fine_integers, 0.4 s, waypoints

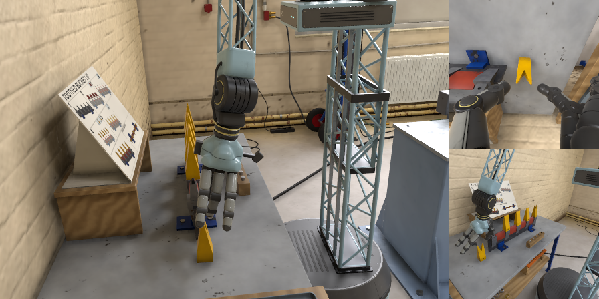R 461 627 170, 26 1 -97, -5 100 0, 54, tips 0 -40 175, 30 124 157, 0 38 178, -30 122 159. Camera 425 1503 660, -1 -93 -37, -100 2 -4
46115,62666,16961,-719,28814,75,5427,0,-3980,17529,3034,12427,15703,0,3777,17811,-3034,12229,15919

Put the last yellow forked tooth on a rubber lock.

48273,62820,9378,-596,28806,91,5464,0,-4010,17532,3034,12393,15694,0,3780,17809,-3034,12581,15574
